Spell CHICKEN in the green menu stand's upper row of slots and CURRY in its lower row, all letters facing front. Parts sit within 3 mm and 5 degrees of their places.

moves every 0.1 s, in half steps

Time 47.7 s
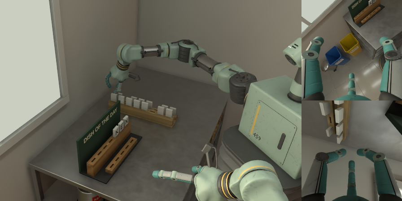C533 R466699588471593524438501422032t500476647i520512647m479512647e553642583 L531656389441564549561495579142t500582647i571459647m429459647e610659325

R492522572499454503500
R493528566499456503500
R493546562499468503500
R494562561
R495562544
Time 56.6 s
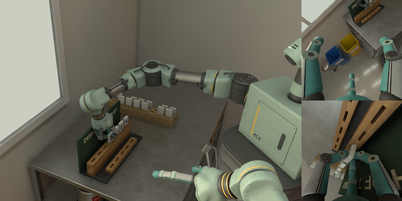C533 R468719517523593530411508545009t500482647i507506645m492506646e513649536 L531656389441564549561495579142t500582647i571459647m429459647e610659325

R504496499t500505498m504496498
Rt500502499i499499499m502498499
R504494499t500499500i501500500m499500500
R504492499t500498500i502501500m498501500
R504478499t500497500i503501500m497502500
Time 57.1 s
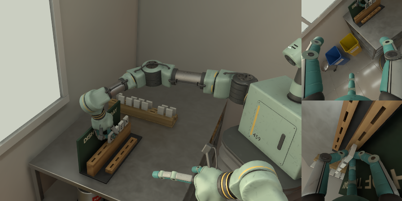C533 R468718516523593530411508545011t500480647i508507645m492507646e513648536 L530656389441565549561495579142t500582647i571459647m429459647e610659325

R504460499500498500500t500497500i504502500m496502500
R509436499500488500500t500495500i508504501m491504501
R513420501498478501500t500498499i507503501
R518414510499468503500t500498499i508503501m492503500
R520416520499462503500i506502501m495502500
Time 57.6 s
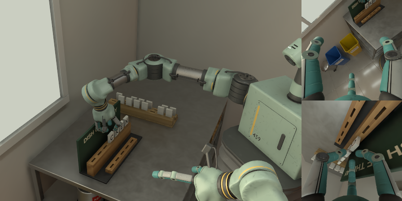C533 R469706517519593532406507535027t500476646i517511646m483511646e515641540 L530656389441564549561495579142t500582647i571459647m429459647e610659325

R522426534501456502500
R522438545501456502500
R523454557501456502500m499500500
R524466566499456503500
R524480577499456503500
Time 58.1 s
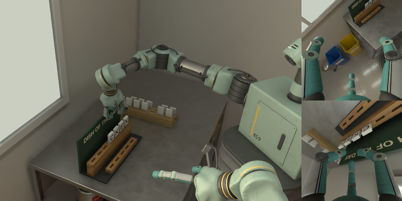C533 R473694526507593536400506505032t500475646i521512647m480512646e523637554 L531656389441564549561495579142t500582647i571459647m429459647e610659325

R525492589501456502500
R524504599501456502500
R525512605501456502500
R527518611499456503500
R526520614499456503500
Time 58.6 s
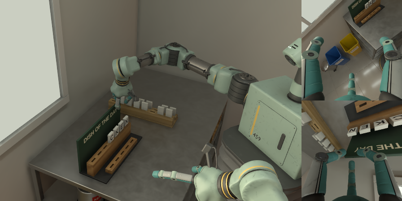C533 R478695549492593535405504468032t500475646i521512647m479512646e539642572 L531656389441564549561495579142t500582647i571459647m429459647e610659325

R526518614499456503500
R525518612501456502500
R525518612501454502500
R525520612499454503500
R525518612499454503500
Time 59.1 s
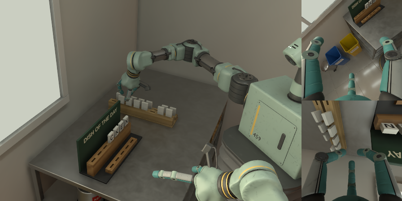C533 R483700574479593530421502438032t500475646i521512647m479512646e560642586 L531656389441564549561495579142t500582647i571459647m429459647e610659325

R525518612499454503500
R525520608501454502500
R522520600501454504500
R520522590501454504500
R519522581499456503500e541516512 Le498502501
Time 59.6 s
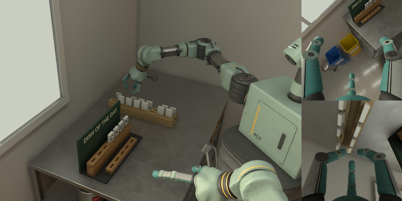C533 R488705598468593520447500415032t500475646i521512647m479512646e577642592 L531656389441564549561495579142t500582647i571459647m429459647e610659325

R517530575501466502500e525522505
R517536570501478502500e514518503
R513538553501488502500
R509532532
R506520513
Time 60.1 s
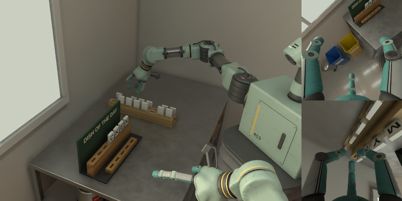C533 R491713611464592514462500407032t500475646i521512647m479512646e581646593 L531656389441565549561495579142t500582647i571459647m429459647e610659325

R504508502
R502500499
hold
hold
R503518501
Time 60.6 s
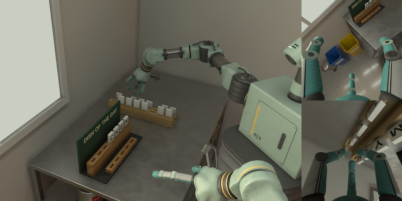C533 R491715612464592515462500407032t500475646i521512647m479512646e580646593 L531656389441564549561495579142t500582647i571459647m429459647e610659325

R503540501
R502556499
R502558499t500503500i496498500m503498500
R503552498t500504500i496497500m504498500
R503542498t500504500i496497500m504498500e482510495
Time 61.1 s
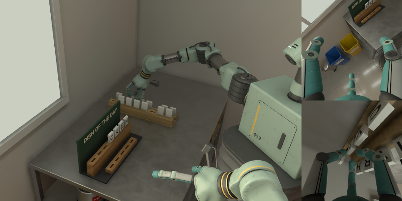C533 R491725612465592515462500407029t500477646i519511647m480511646e577647592 L530656389441565549561495579142t500582647i571459647m429459647e610659325

R504530499t500504500i495497500m504498500
R502520499t500504500i495497500m504498500
R502510499t500504500i495497500m504498500
R502504499t500504500i495497500m504497500
Rt500499500i500500499m504497500
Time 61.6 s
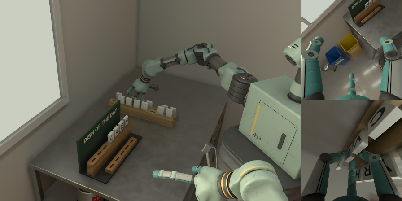C533 R491731612464592515462500407016t500482647i512507647m486508647e575648592 L531656389441564549561495579142t500582647i571459647m429459647e610659325

Ri501500499m504497500
Rm505497500
Rm505497499
Rm502499499
Rt500505498i495497498m504496497
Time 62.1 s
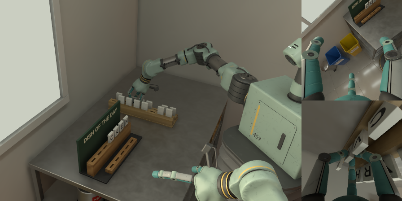C533 R491732612464592515462500407014t500480647i513507646m491506647e575648592 L530656389441565549561495579142t500582647i571459647m429459647e610659325

R503492498t500506498i494496497m505496496
R503488498
R502476499500502500500m504496497
R502464499500504500500i498498499m503495498
R501438494499514498500m502495498
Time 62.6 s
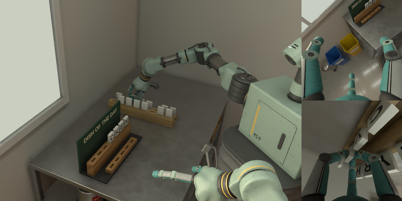C533 R491728612465592515461500408010t500481646i510506645m493506646e576647592 L530656389441565549561495579142t500582647i571459647m429459647e610659325

R501416487499526498500
R500402474498536497500e498484501
R497400462498542497500i497498499m504496498e492484498
R494406447498544497500e478486495
R491416434498546497500
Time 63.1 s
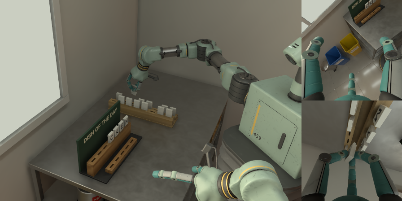C533 R490707604472593522436500423009t500481647i509506645m493506646e577644592 L531656389441564549561495579142t500582647i571459647m429459647e610659325

R488432419498546497500
R488442408498546497500
R485454393496546498500
R484460384496546498500
R484466377497546495500
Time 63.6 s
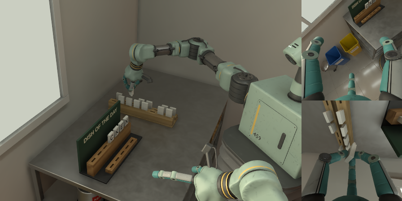C533 R486696583484595528414500449009t500481647i508506645m493506646e565641589 L530656389441565549561495579142t500582647i571459647m429459647e610659325

R485468374497546495500
R484470372498546497500
R482470373498546497500
R482470373498546497500
R482470373498546497500
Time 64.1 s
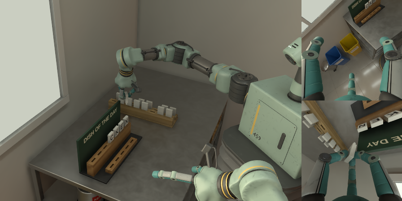C533 R481691554497596529402502481009t500481647i508506645m493506646e544642577 L530656389441565549561495579142t500582647i571459647m429459647e610659325

R482470373498546497500
R485470374498546497500
R483470375496546498500e422462410 Le498504501
R484472377496546498500e429448405
R482480385496546498500
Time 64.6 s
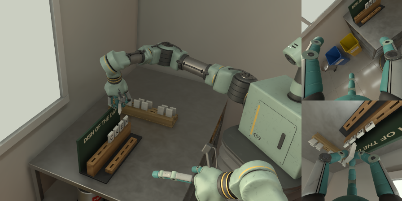C533 R477685526509596526401505516009t500481647i508506645m493506646e526637559 L530656389441564549561495579142t500582647i571459647m429459647e610659325

R482492395498546497500
R479512409498544497500
R476530423498538497500
R470562439497526499500
R465588454
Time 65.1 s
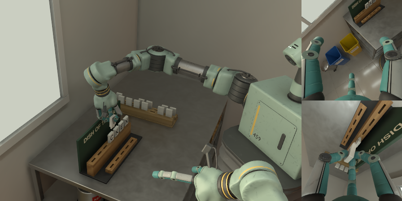C533 R471690509518596521410508542009t500481647i508506645m493506646e516634541 L531656389441564549561495579142t500582647i571459647m429459647e610659325

R465604475
R470602494e484578458
R479582504
R487556506
R496528505
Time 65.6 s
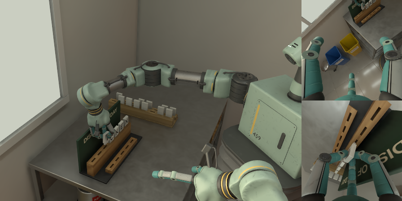C533 R464711507518596520410508544009t500481647i508506645m493506646e513647534 L530656389441565549561495579142t500582647i571459647m429459647e610659325

R501510502
R502500499
hold
hold
hold
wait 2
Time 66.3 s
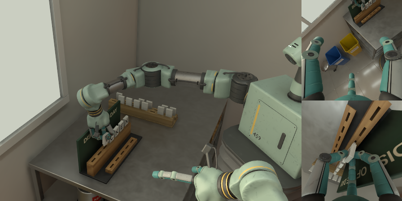C533 R464712507518596520410508543009t500481647i508506645m493506646e513649533 L531656389441564549561495579142t500582647i571459647m429459647e610659325

hold
R506496501
hold
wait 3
R503500501503500501500
R501504502504500502500
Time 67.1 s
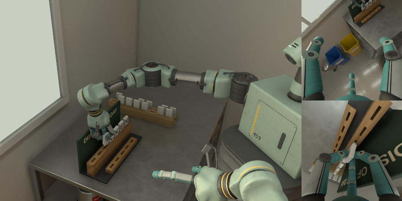C533 R464712507518596521410507543009t500481647i508506645m493506646e513649534 L531656389441564549561495579142t500582647i571459647m429459647e610659325

R501510502505500504500
R501510502501500504500i499497499m503495497
R504510502498500504500
R506508506495500503500
R507506507495500503500
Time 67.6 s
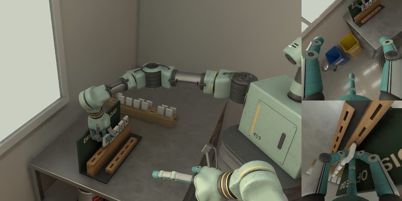C533 R464715508516597521410505543009t500481647i509505645m493505645e513650535 L531656389441564549561495579142t500582647i571459647m429459647e610659325

R507504507498500501500
R503504501508500497500
R501506494516500492500
R497506488521500491500
R498506489519500492500
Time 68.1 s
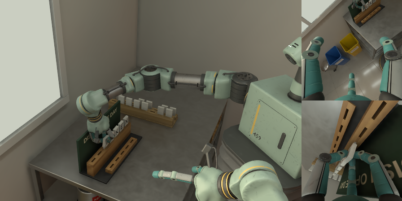C533 R464717507519594528410505544009t500481647i509505645m493505645e512651530 L530656389441565549561495579142t500582647i571459647m429459647e610659325

R499506491514500496500
R501504494
R503504498
hold
hold
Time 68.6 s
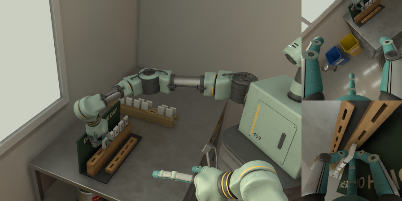C533 R463719507521592532410505544009t500481647i509505645m493505645e511652525 L531656389441564549561495579142t500582647i571459647m429459647e610659325

hold
hold
hold
Rt500503499i499499499m501497499
R504494499t500501500i500499500m500499500
Rt500499500i501501500m499501500
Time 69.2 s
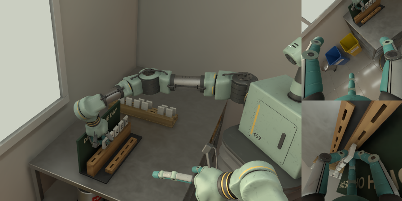C533 R463719506521592532410504544010t500481647i509505645m493505646e510652525 L531656389441564549561495579142t500582647i571459647m429459647e610659325

R504490499t500497500i503501500m498501500
R504476499t500496500i504502500m496502500
R504458499500498500500t500495499i507504500m492504500
R507436500500490500500t500498499i507504501m491504500
R511420502500478500500i507504502m491504501
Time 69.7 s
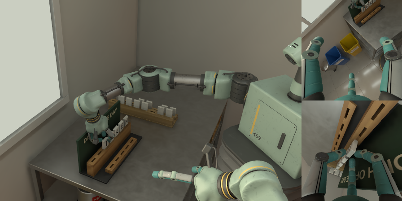C533 R464713506520592533410505542023t500475646i515509645m486509645e510649526 L530656389441564549561495579142t500582647i571459647m429459647e610659325

R512410511501466502500i506503501m493503501
R510410520501460502500i504502501
R506422534500456500500
R503434546500456500500
R496450560500456500500
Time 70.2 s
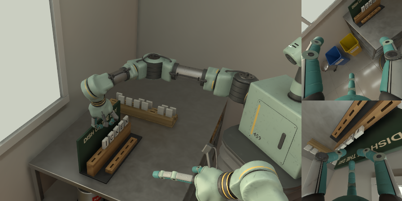C533 R465696510510593537402504517032t500476646i520512646m480512646e513639536 L531656389441564549561495579142t500582647i571459647m429459647e610659325

R492462572501456502500
R487478587501454502500
R485492598498454501500e533534565 Le496502501
R483502606498456501500
R485510612501456502500
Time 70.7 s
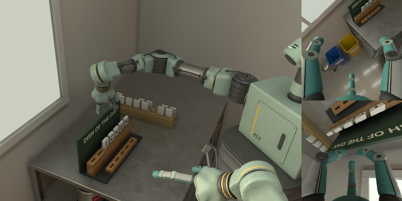C533 R461691531495593537402503479032t500476646i520512647m479512646e521643551 L531656389441565549561495579142t500582647i571459647m429459647e610659325

R489510615501454502500
R497512616501454502500
R504512617499454503500
R510512615499454503500
R519510614501454502500
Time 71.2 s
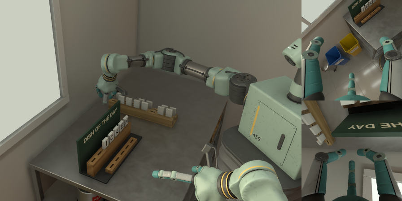C533 R460695557481593532415501447032t500476646i520512647m479512646e534647568 L531656389441564549561495579142t500582647i571459647m429459647e610659325

R526510614501454502500
R533512612501454502500
R539512611499454503500
R542516604498454501500
R542518597498454501500
